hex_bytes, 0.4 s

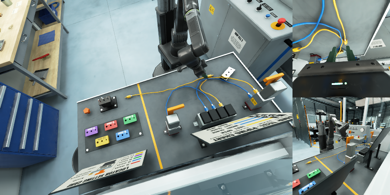R 235 710 490, 54 84 6, -10 0 99, 31. Base. Camera 789, -15 88 45, 99 17 0

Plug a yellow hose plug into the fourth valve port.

7798BE91C7C4807797B7D800800800
